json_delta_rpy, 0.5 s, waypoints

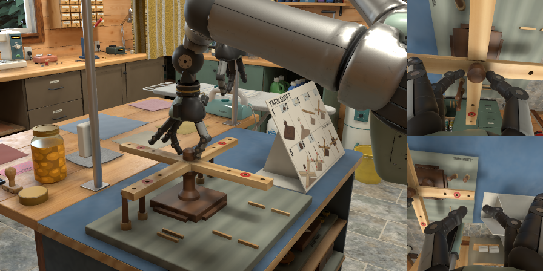R 549 -330 301, 1 0 -100, 0 -100 0, 28, tips 0 -24 145, 23 102 130, 0 22 146, -23 101 130. L 562 -96 178, 0 -1 -100, -99 17 0, 38, tips 0 29 145, 23 -96 135, 0 -27 146, -23 -102 129. Base. Camera 126 819 548, 38 -87 -31, -92 -40 2

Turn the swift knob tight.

{"right": {"position": {"x": -1.0, "y": -1.3, "z": -0.4}, "rotation": {"roll": 0.1, "pitch": 0.0, "yaw": 0.0}, "thumb": {"thumb_x": 0.0, "thumb_y": 0.4, "thumb_z": 0.2}, "index": {"index_x": 0.0, "index_y": 0.7, "index_z": -1.0}, "middle": {"middle_x": 0.0, "middle_y": 1.2, "middle_z": 0.4}, "ring": {"ring_x": 0.0, "ring_y": 1.5, "ring_z": -1.1}}, "left": {"position": {"x": -1.4, "y": -0.9, "z": -0.4}, "rotation": {"roll": 0.0, "pitch": -0.4, "yaw": -2.4}, "grip": 0.24, "thumb": {"thumb_x": 0.0, "thumb_y": -5.0, "thumb_z": 0.0}, "index": {"index_x": 0.0, "index_y": -7.0, "index_z": -6.0}, "middle": {"middle_x": 0.0, "middle_y": 4.0, "middle_z": 0.0}, "ring": {"ring_x": 0.0, "ring_y": 0.1, "ring_z": 0.1}}, "base": {"forward": 0.3, "left": -0.3, "turn_left": 0.0}}
